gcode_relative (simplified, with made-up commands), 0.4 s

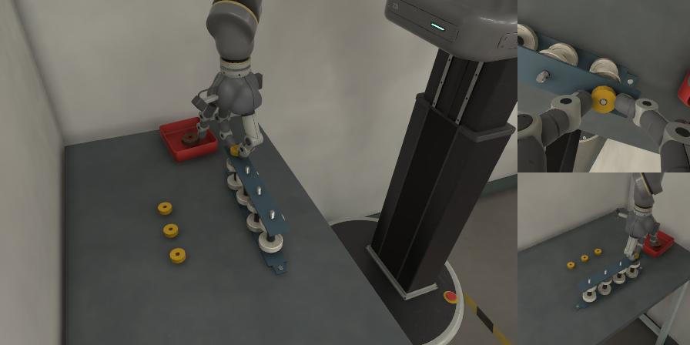R 506 -40 121, 0 0 -100, 33 -95 0, 22, tips 0 -24 176, 30 96 176, 0 21 177, -30 94 176. Base. Camera 725 641 629, -29 -72 -63, -94 35 2

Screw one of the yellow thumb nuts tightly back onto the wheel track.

G91 G1 X-0.4 Y0.2 Z-3.5 A0.1 B0.0 C-16.6 S6.1
M100 (thumb) 0.0 18.7 -10.8
M100 (index) 0.0 0.3 -1.1
M100 (middle) 0.0 -26.1 -17.7
M100 (ring) 0.0 3.1 -2.1
